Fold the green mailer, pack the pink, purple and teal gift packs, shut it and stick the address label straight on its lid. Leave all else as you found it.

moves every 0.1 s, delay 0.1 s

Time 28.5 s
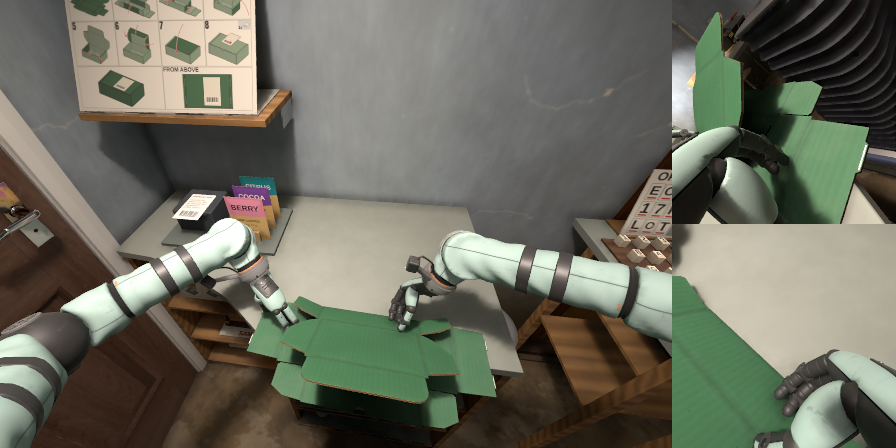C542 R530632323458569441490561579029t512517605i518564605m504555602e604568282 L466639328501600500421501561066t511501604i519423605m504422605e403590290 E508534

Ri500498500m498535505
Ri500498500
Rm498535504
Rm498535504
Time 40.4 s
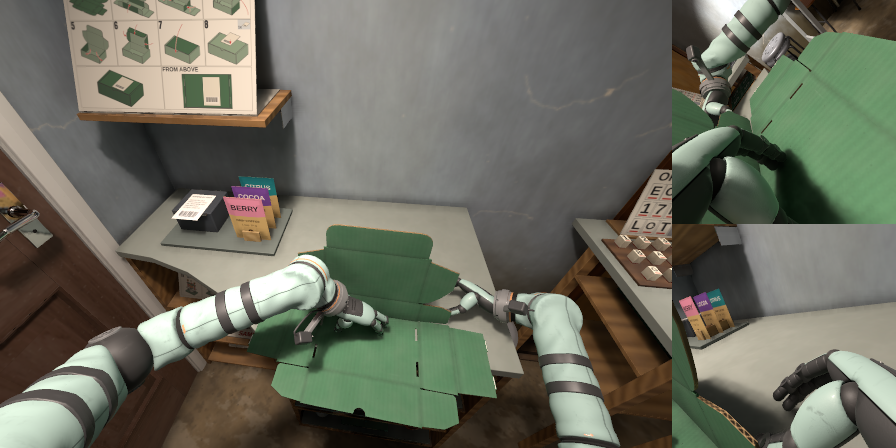C542 R554636334413547487485500599033t513517605i518562605m504562606e582622246 L510639321502599513400502504078t512506604i518416605m504415605e420602290 E508534

R495499485 Li502502501
R493498487 Lm499504500
R490497489t500497500 Lt504489501
R486496492e491505492 Lm499504500
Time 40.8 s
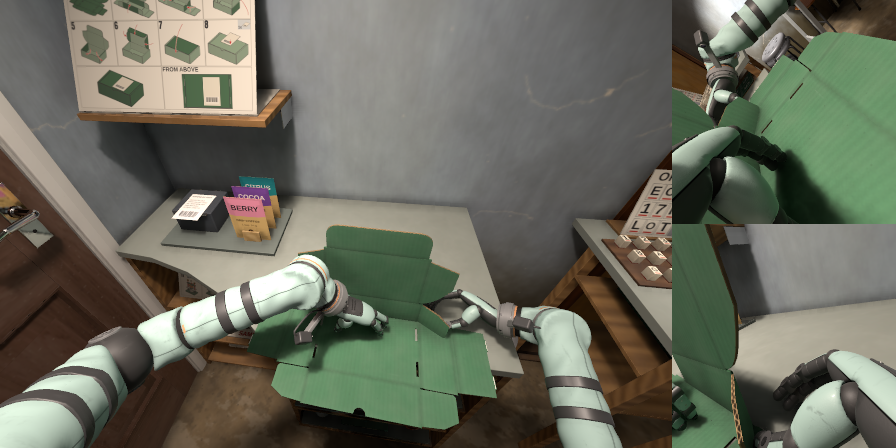C542 R552636327413547487485500599031t513519604i518562605m504562606e581624239 L510639321502599513400502504078t512506604i518416606m503416605e420602290 E508534

R483495495 Li501502500
R482494497500502500500t501497500e495503494 Lt504489502
R482495498500504500500t501501500i500498500m500497500e500503491
R484497499500508500500t501504500i500497500m500498500e499503487 Lm501501500
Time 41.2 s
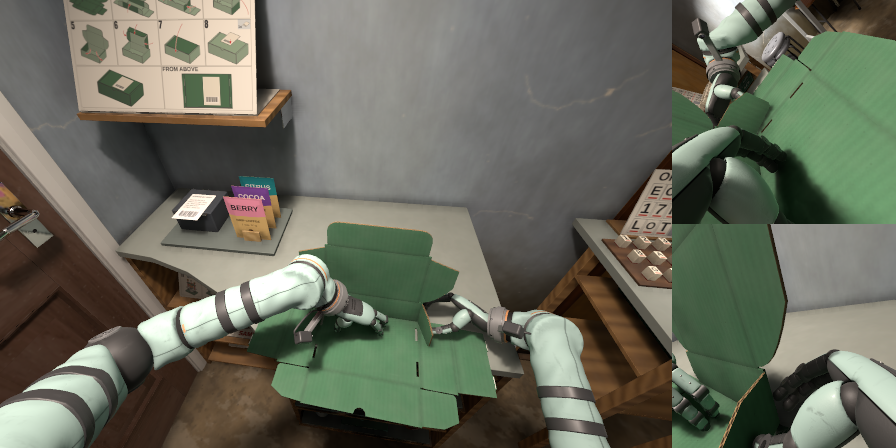C542 R545634324413547488486500599034t512516604i518562605m504562606e578626235 L510639321502599513400501504077t513506604i518416605m502418605e420601290 E508534

R487499500500512500500t502510499i500493499m500497499e497504484 Lt504488502
R489499501500512501500t501510499e497504485
R490499502500512501500t501510498i500492498m500496499e498503488 Li500503500
R492499504500512500500t501509498i500492498m500496499e498502489 Lm501500500
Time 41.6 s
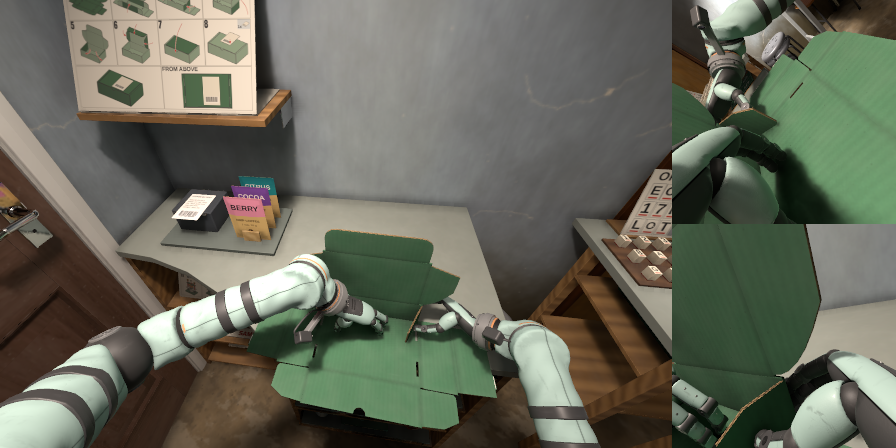C542 R540634325412547501501500600025t512521604i518559605m504560605e578628229 L510639321502599513400501504077t513506604i518416605m503418605e420601290 E508534

R493500504500511500500t501508498i500492498m500496499e497502491 Lm501500501
R493500504500512500500t501508498i500493499m500497499e495502492 Lt504487502i500504501m501499501
R494499504500512500500m500497500e493502492
R496499503500507500500i500496499e495501496
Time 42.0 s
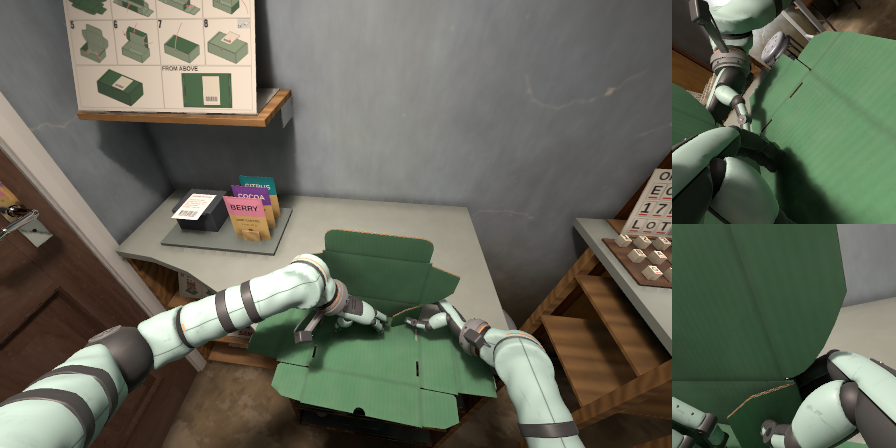C542 R536634327413547517519500598012t513529602i518552603m504555604e577628225 L510639321502599513400501504077t513506604i518416605m503418605e420601290 E508534

Rt500500501i500499500 Lm501499501
Rt500496502i500501501
Lt504487502i499504501
Rt500499501i500500501 Lm501498500
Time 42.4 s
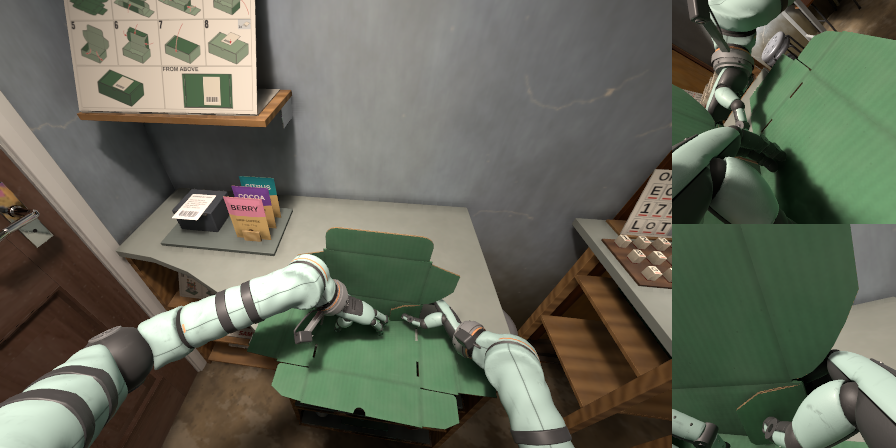C542 R536634328415547522525500597009t513530603i518551604m504553604e575629224 L510639321502599513400501504076t513505604i518416605m503417605e420601290 E508534

Rt501502500m500499501
Ri500498500
Ri500497499m500498500
Rt500503499 Li500504501
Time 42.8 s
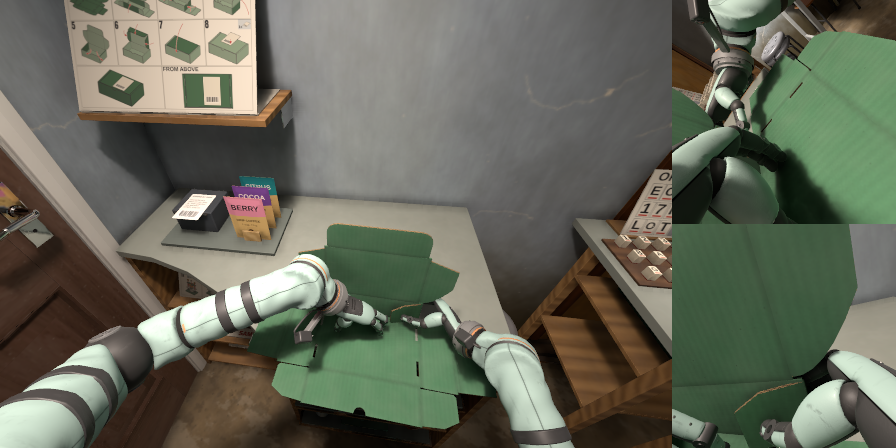C542 R536634328415547522525500597010t513529604i518551605m504553605e576629224 L510639321502599513400501504076t513505604i518416605m503417605e420601290 E508534

hold
Rm500499500
R501499499500499500500t500501500 Lm502498500
R503499497500493500500i500499500
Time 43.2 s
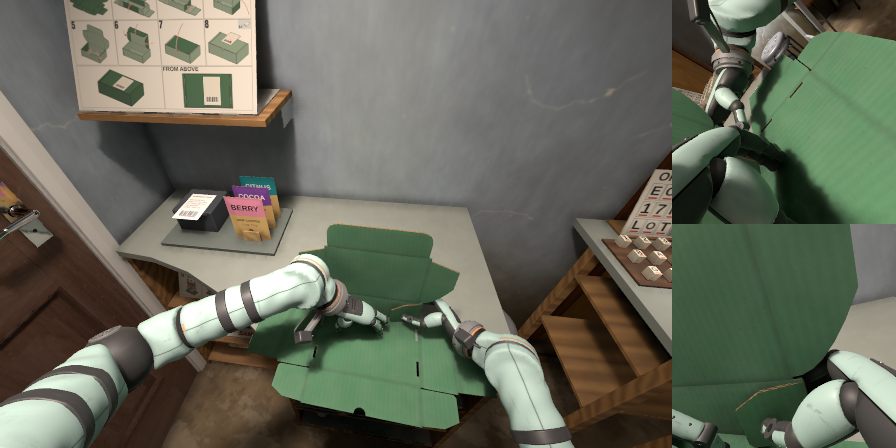C542 R536634328415547522525500597008t513530603i518551605m504551604e576629224 L510639321502599513400501504076t513505604i518416605m503417605e420601290 E508534

R506499495500486500500t500499500i500501500m500501500 Lt503487502
R509499494500484500500t500498500i500501500m500502500
R511499495500485500500t501500500i500499500m500499500 Lm500499501
R511499496500486500500t501500500i500498499m500498499
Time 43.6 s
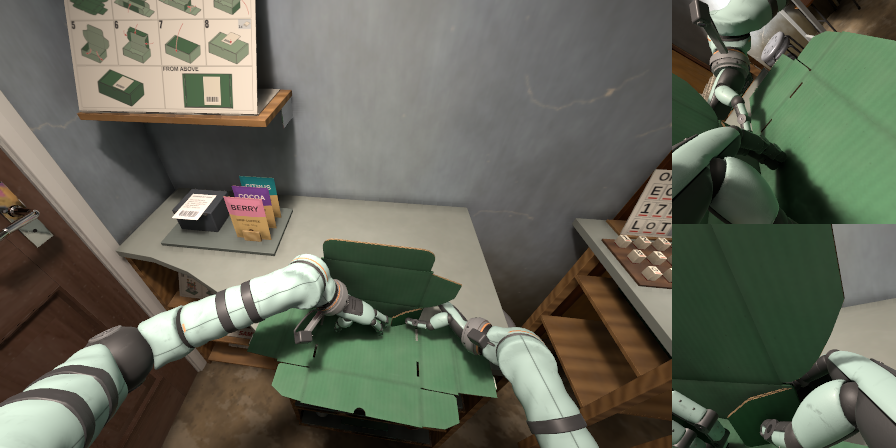C542 R537634326412547510512500599011t513529604i518553605m504553605e586626227 L510639321502599513400501504077t513505604i518416605m505416605e421601290 E508534

R511499497500487500500t500497500i500500499m500501499
R512500498500489500500t499490501i499505499m500506498 Li499504501m499500500
R513500498500490500500t499490501i499506499m500507498
R513498498500493495500t500492501i499506499m500506499
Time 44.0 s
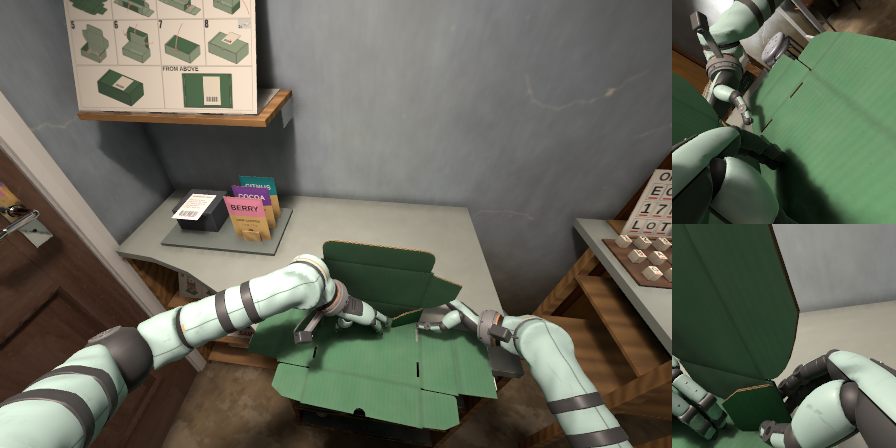C542 R542634324412547491490500599020t513526604i518558605m504558605e593621233 L510639321502599513400501504076t513505604i518417605m505416605e420601290 E508534

R511495499500495491500t500495500m500502500 Lm499500500
R506497499500497493500i500501500m500500501e515490504 Li500503501
R502498500i500499501m500499501e515490502
R502497498501499496500t500495500i500503501m500503501e518488502 Lm499500501
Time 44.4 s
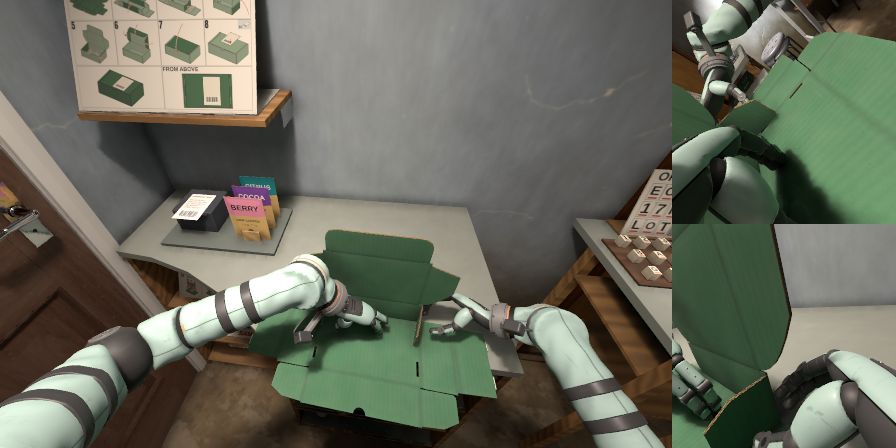C542 R547633323418555484481501598033t513518604i517564604m504563605e600617236 L510639321502599513400501504076t512505604i517417606m504416605e420601290 E508534

R507494491502495485500t500494500i500504500m500505500 Lt504488502i501503501
R510491483502491475500i500504500 Lm500501500
R507489476502490472500
R502489471503490471500 Li501502500
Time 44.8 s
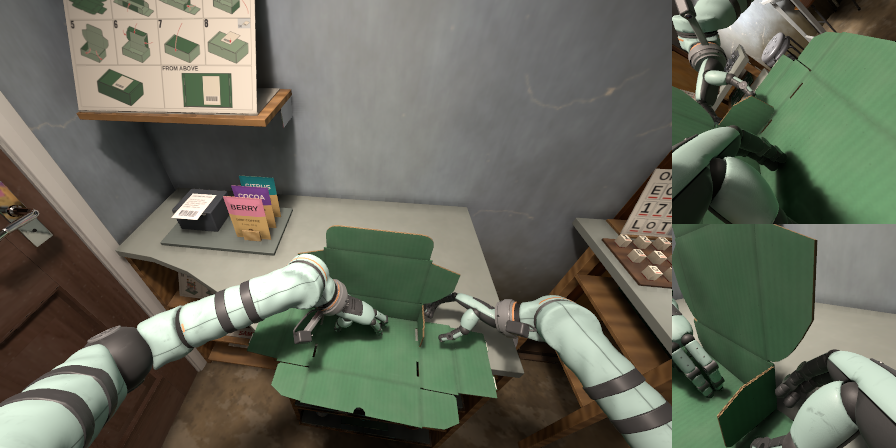C542 R550631319433571480475503597042t512512604i518567605m504567605e610609237 L510639321502599513400501504076t512505604i517417606m503416606e420601290 E508534

R497490469505491472500 Lt504487502
R492492467508494476500e509491495
R484495463515498483500e494514475
R478497461523500494500
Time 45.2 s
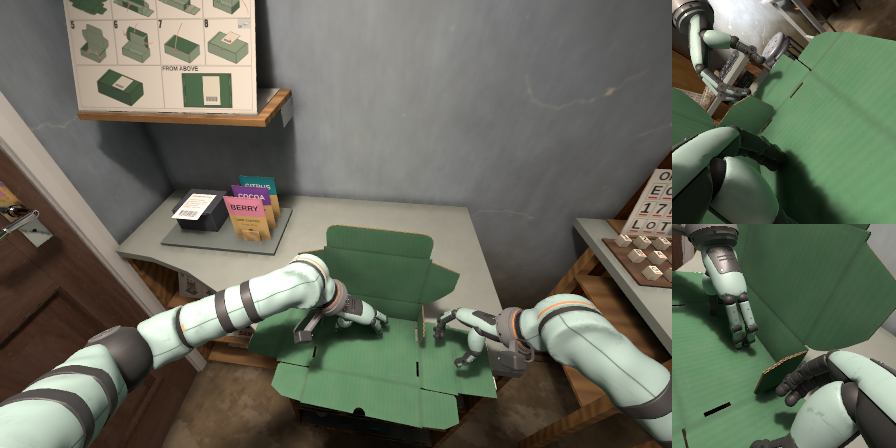C542 R550628305470594482466507594044t512511604i517568605m504568605e618601236 L510639321502599513400501504076t513505604i518417606m503416605e420601290 E508534

R474498461528495510500
R473501464530493516500 Li500502500
R476503474527502507500
R477503482522512498500e413530422
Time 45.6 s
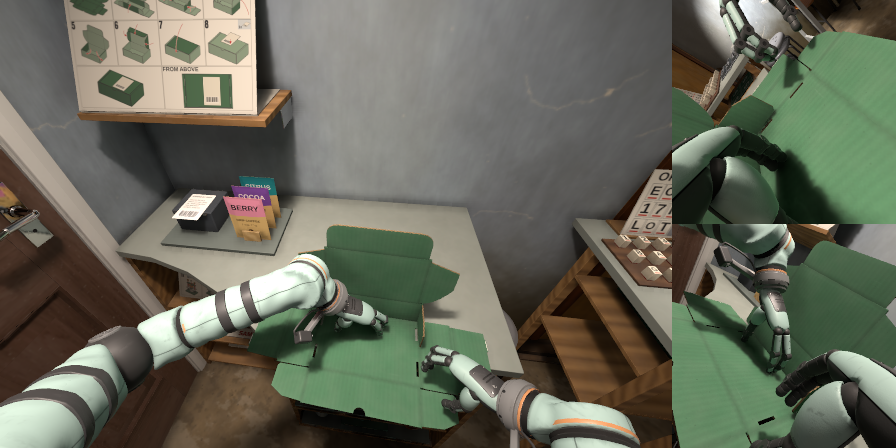C542 R539628290464591519463468587044t512511604i517568605m504568605e610611206 L510639321502599513400501504076t513505604i518417605m503416605e420601290 E508534

R477504485520518494500e390519421
R477507486519519492500e398495433
R473514489510513492500
R471521493501506494500 Li501502501
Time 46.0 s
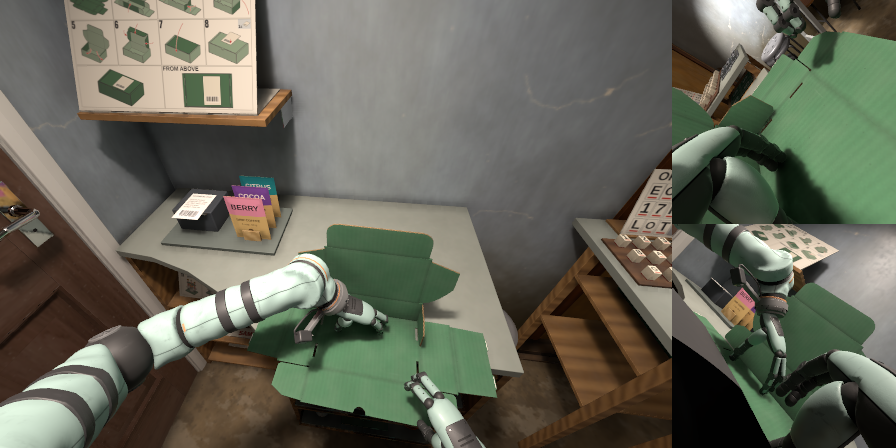C542 R530630283478581554479442579044t512511604i517568605m504568605e569617174 L510639321502599513400501504076t512505605i517416605m503416605e421601291 E508534

R479523499499502496500 Lt505488502
R490521503 Lm501501500
R497512503
hold
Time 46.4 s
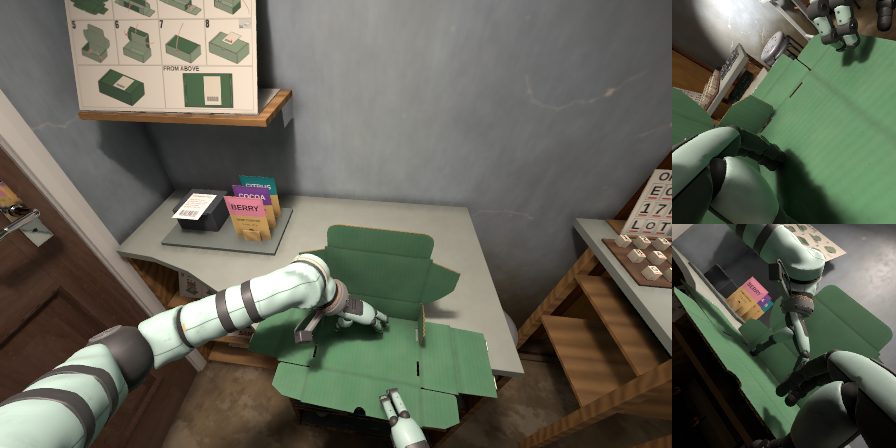C542 R521639282487582556480442579044t512511604i517568605m504568605e553615169 L510639321501599513400501504076t512504605i517416605m503416605e421601291 E508534

Lt505489502
hold
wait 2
R501500501 Lt505490501
R502500501
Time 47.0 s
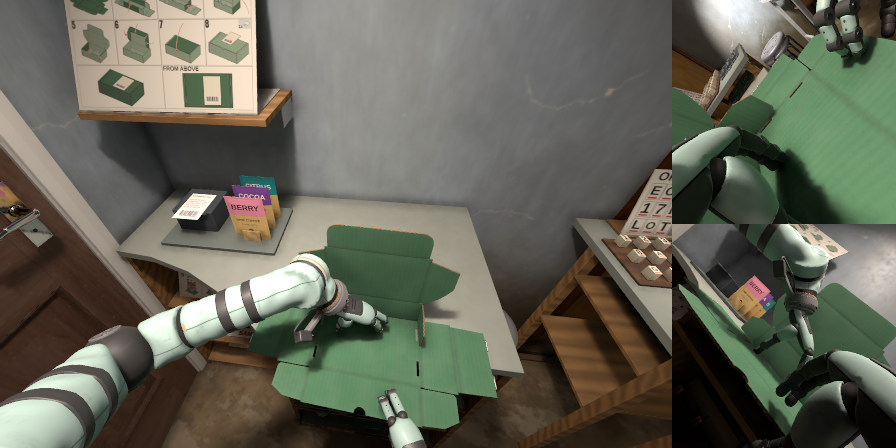C542 R521640282486582556480442579044t512511604i517568605m504568605e553615170 L510639321502599513400501504076t512504605i518416605m504416605e421601291 E508534

hold
Lt505490502
hold
hold
Re510503503
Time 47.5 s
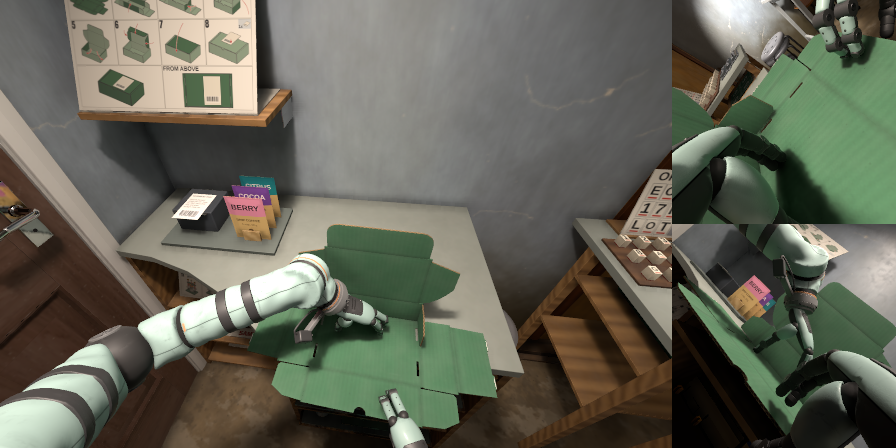C542 R521640282486582556480442579044t512511604i517568605m504568605e554615170 L510639321502599513400501504076t513505605i518416605m504416605e421601291 E508534

Re522506507 Li501502500
Re529507510 Lt505491501
Re532507513
Re535507517
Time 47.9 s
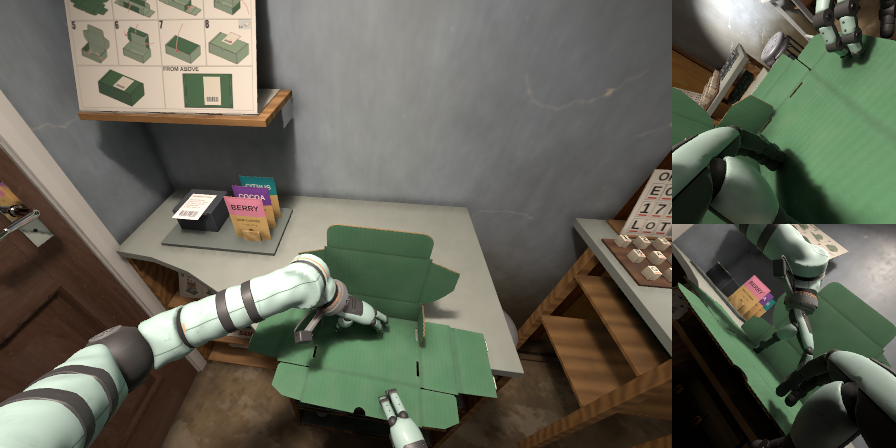C542 R521641282487582556480443579044t512511604i517568605m504568605e562617172 L510639322502599513400501504076t513505605i518416605m504417605e421601291 E508534

Re537507521 Lt505491502m499500501
R500500502e535506524
R501500506e522505520 Lm499499500
R502499511499500501500 Lt505490502i502502501
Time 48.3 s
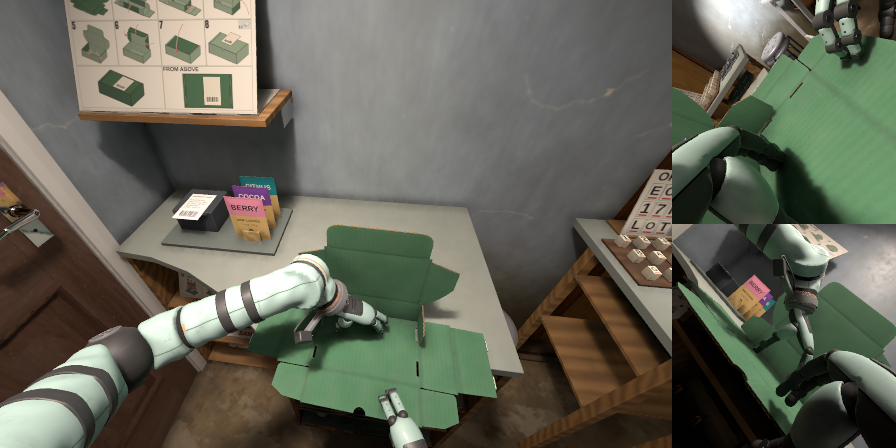C542 R521641282487582556480442579044t512511604i517568605m504568605e577620181 L510639321502599513400501504076t513505605i518417605m504417605e420601290 E508534

R501496514499501501500
R502491516498502500500
R503482514496504499500 Lt505491501
R503474511495506499500 Li501502501
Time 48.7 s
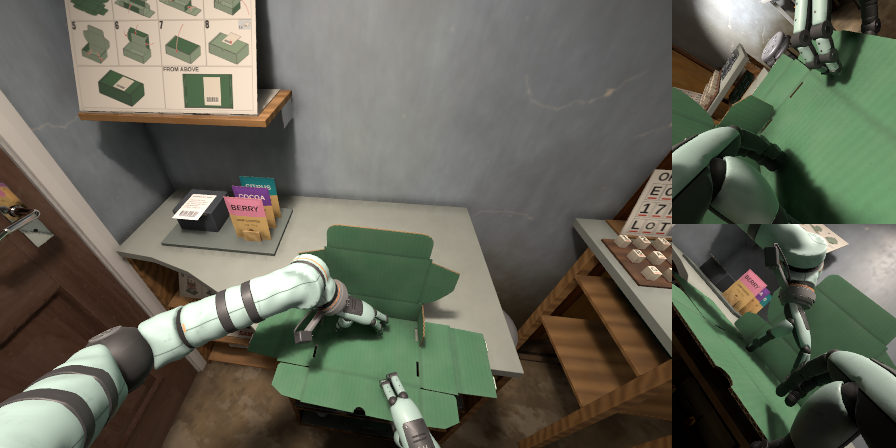C542 R522638288488583554482444581046t513509604i517568605m504568605e579623188 L510639322502599513400501504076t513505605i518417605m503416605e421601290 E508534

R504472514494508499500 Lt505492501m501500500
R505474519493509499500t498507500e477513529
R506479524494508499500t498508500e487512540
R507485529496508499500t498509500e493509543
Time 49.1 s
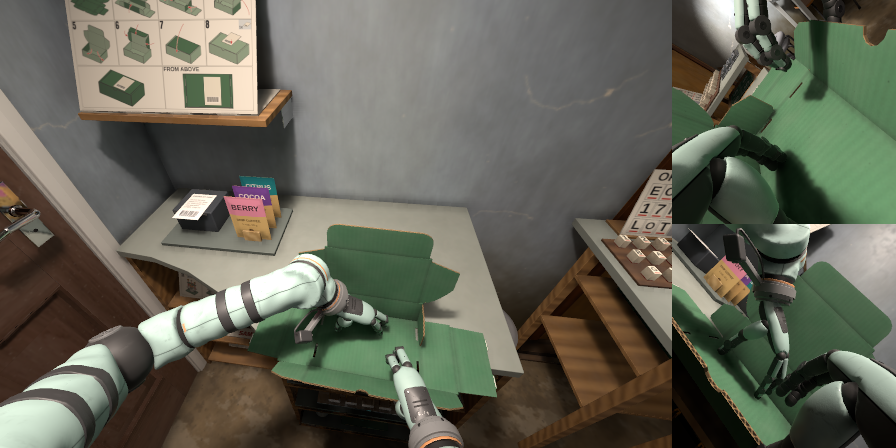C542 R524628295495588547492452587050t514505604i517568605m504568605e570627197 L510639322502599513400501504076t513505604i518416606m504416605e421601291 E508534

R508492531497508500500t498511500e499506543
R508500531498507500500t498512500e506503540 Lt505491502i502502500
R508506527499506500500t498512500e510500532
R506509522499504500500e511498523
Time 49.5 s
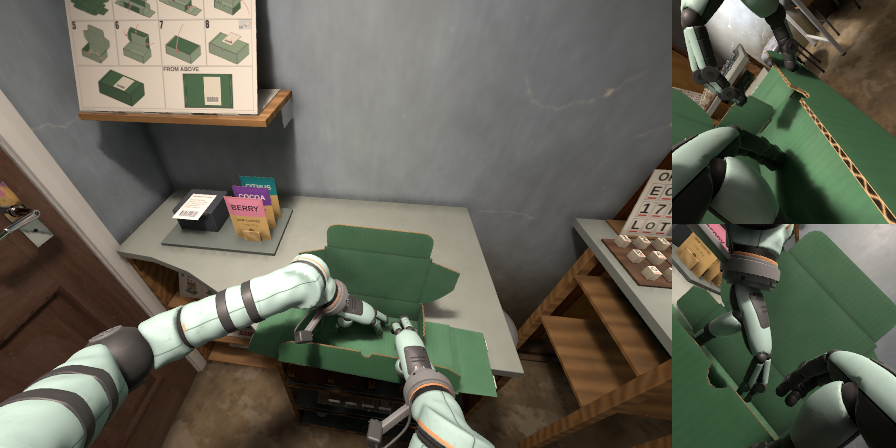C542 R527626307500590544501456590047t513508605i517568605m504568605e569630215 L510639322502599513400501504076t513505605i518416606m504416605e421601290 E508534

R505510515500502500500t498510499e509498514
R504510509e507499505
R505510506t499509499e507499501
R507510506e509499500
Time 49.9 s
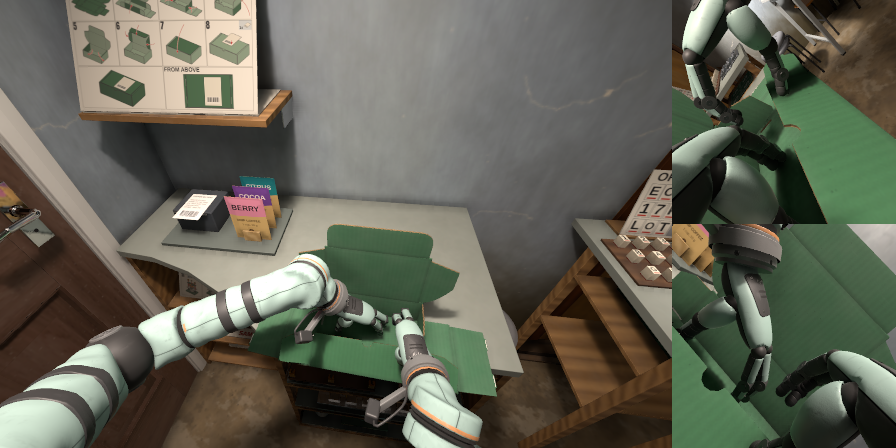C541 R529628312501590543504457590044t513511604i517568605m504568605e572630222 L510639322501599513400501504076t512504605i518416605m504416605e421602291 E508534

R509511507e510499499 Lt507492501m499501500
R510511507e511498498 Lt507493501
R510511506501500499500t495506500e512497497 Lt508493501
R511510505t493504500e512497497 Lt508494501
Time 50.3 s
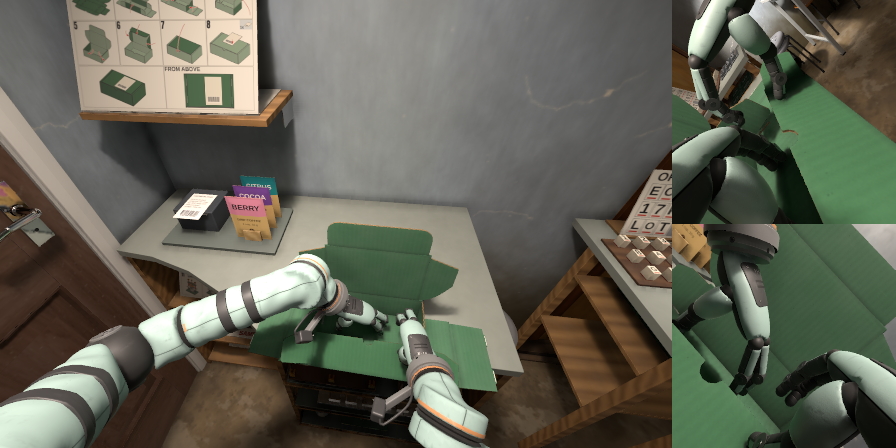C541 R531630312501590543504457590039t517516604i517568605m504568605e575630221 L511639322501599513400501504075t511504605i518416605m503416605e421602291 E508534

R511510505t491501500e512498497 Lt508494501m501500500
R511511506t488499500e512498497 Lt509494501i501503500
R510511506t487497501
R508510505t488495501 Lt510494501
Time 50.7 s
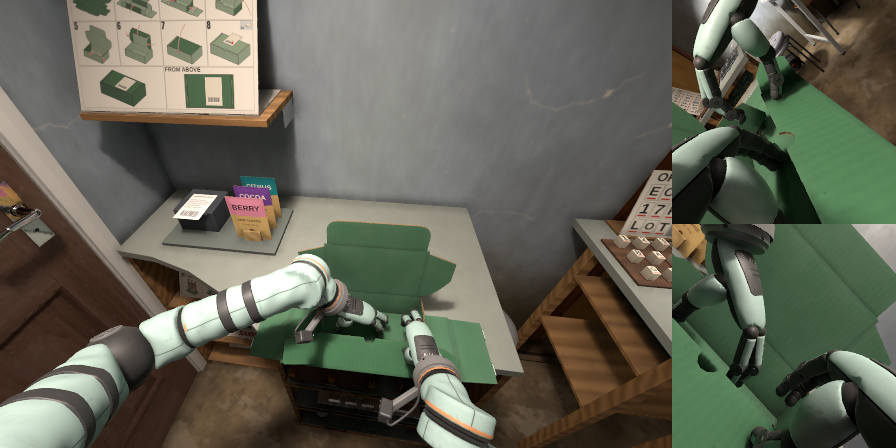C541 R533630312501590543504457590036t517519603i517568605m504568605e577629221 L511639322501599513400501504074t511503605i518416605m503417605e421602291 E508534

R505509505t488494501 Lt511494501i501504501
R502509505t489493500
R501509506t491493500
R501509506t493493500 Lt512493502
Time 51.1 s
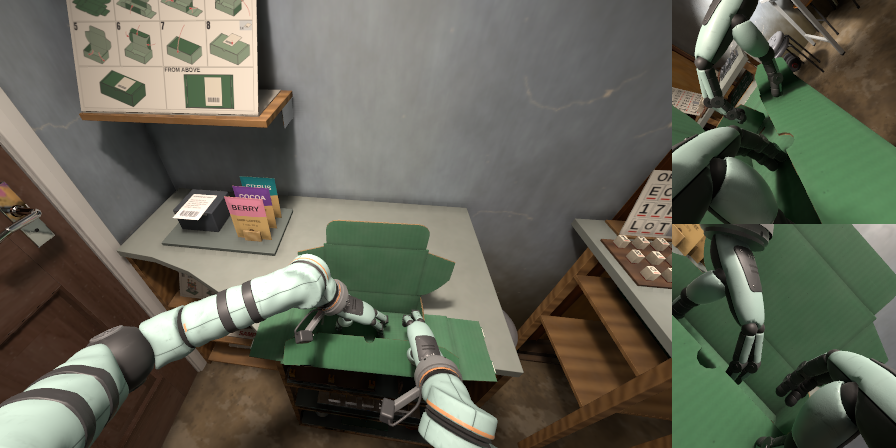C541 R534631312501590543504457590040t509515604i517568605m504568605e578629221 L511639322501599513400501504074t511503604i518416605m504416605e421602291 E508534

R501509505t496493500
R501509505t498493500 Lt513493501
R500509505t499493501 Lt513493501i501503501
R500509504t501493501 Li501503502
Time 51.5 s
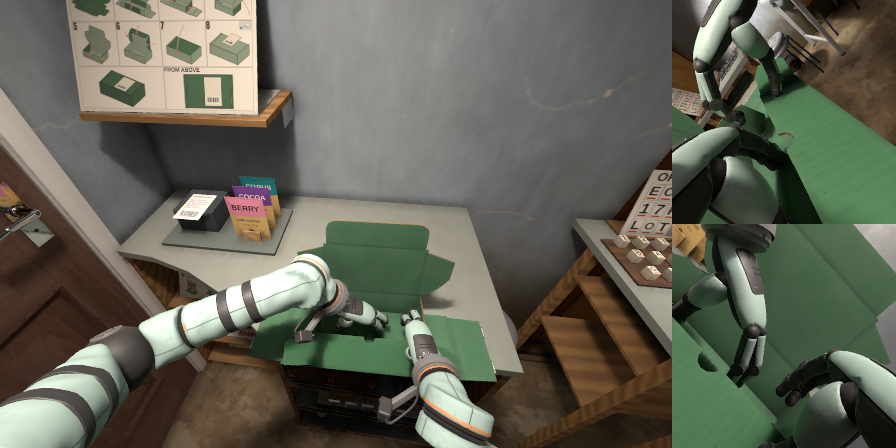C541 R533631313501590543504457590042t506513604i517568605m504568605e577629221 L510639322501599513400501505074t511503605i518417605m504416605e421601291 E508534

R500509504t503493501 Lt514494501
R499509504t505492501
R499509504t507492501 L500510500i500503500
R499509505t509493501 Li500502500
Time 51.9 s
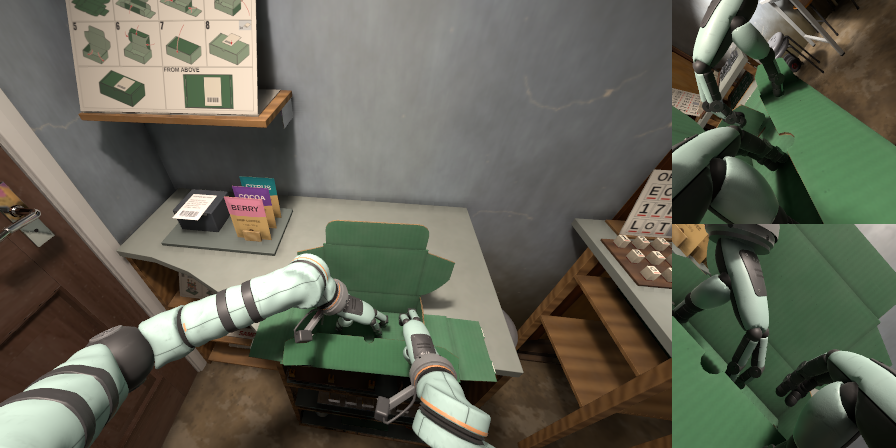C541 R532631313502590543504457590044t505511604i517568605m504568605e576629221 L510639322502599513400501505074t512503605i518418606m504416605e421601291 E508534

R498508505t510495501 Lt514495500
R498508504t510497501 Li500502500
R498508504t511500501
R498507504t510502501 Li500501500
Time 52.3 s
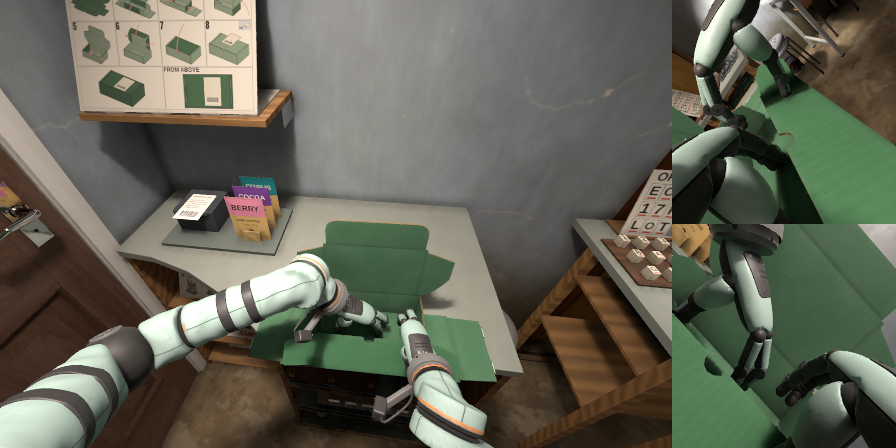C541 R531631313502591542503458591051t509504604i517568605m504568605e575629222 L510639322502599513400501505075t512504604i518417606m504416605e421602291 E508534

R498507504t510505501 Lt514494501
R497507505t509507501
R497506505t509509501 Lt514493501
Rt509511501
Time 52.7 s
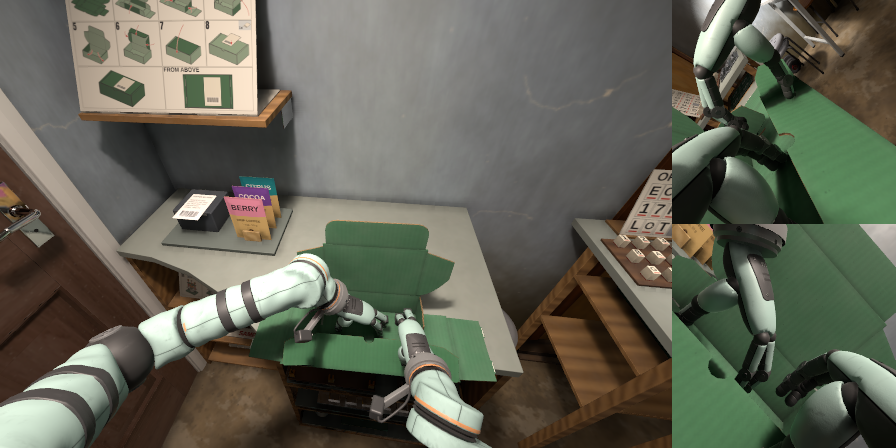C541 R530631313502591542503458591053t512502604i517568605m504568605e574629222 L510639322502599513400501505075t512504604i518417606m504416605e421601291 E508534

R498506504t509513500 Lt515493501i501500500
R497507505t508514500
R497507505t507515499
R498506505t507516499 Lt515493501
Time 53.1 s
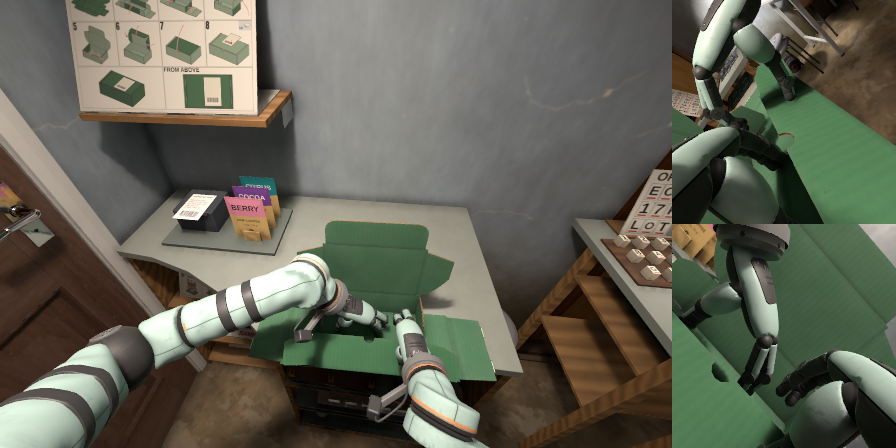C541 R529631313502591542503458591051t513504605i517568605m504568605e573630222 L510639322502599513400501505075t512504605i518417605m504416605e421601291 E508534

R498502504t507516499
R498498501t507516499
R498492497t506516499 Li500499500
R498487492t503513498e500500496
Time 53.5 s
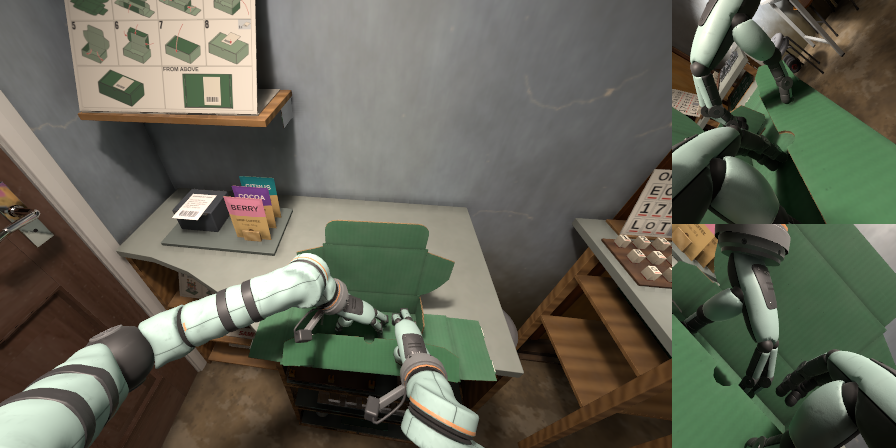C542 R528630312502591542503458591042t517513605i517568605m504568605e572630221 L510639322502599513400501505075t513504605i518417605m504416605e421601291 E508534

R497487487502498500500t500507499e503500494
R497490483502496500500t498503499e503500488
R496493481502496500500t497499500e501500482 Lt513494500i499499499
R495495479501496501500t496499501i500497500m500497500
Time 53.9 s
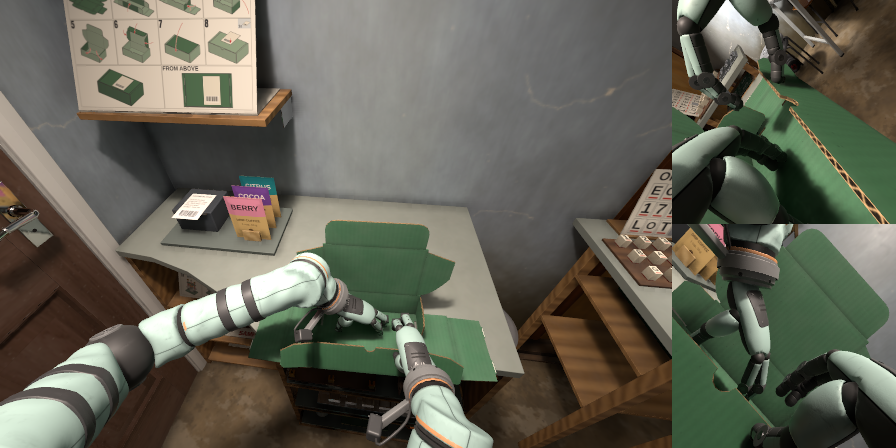C542 R527625306500589545500455589034t518521603i517568605m504568605e572630218 L510639321502599513400501505075t514504605i518417606m504416605e421601290 E508534

R498498477500496502500t496496501i500495500m500495500 Lt513495500
R502500474503498504500t496496501
R510501467512505508500t498499500i500499500m500501500 Lt512494501
R518502462518510514500t499507499i500497500m500499500e531477435
